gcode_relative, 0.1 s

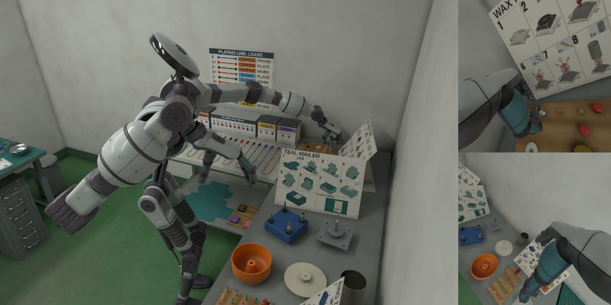R 348 -579 574, 1 0 -100, 100 0 1, 119, tips 21 -14 152, 30 130 154, 6 130 155. L 900 582 59, 0 0 -100, -100 -8 0, 13, tips 24 -35 133, 26 -82 135, 9 -54 93. Base. Camera 460 -1360 1127, -11 86 -51, 99 11 -3

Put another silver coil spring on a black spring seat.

T2 G91 G1 X-0.1 Y-0.3 Z-7.2 A0.0 B0.0 C0.0 S13.1
